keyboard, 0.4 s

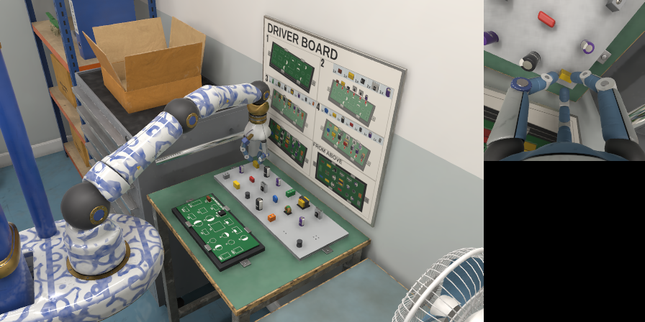R 48 837 1303, -1 100 1, -54 -1 84, 23, tips 0 -20 147, 17 10 146, -17 10 146. Base. Camera 879, 0 55 84, 100 1 0

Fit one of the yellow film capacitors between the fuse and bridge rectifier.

> f15 q1 l1
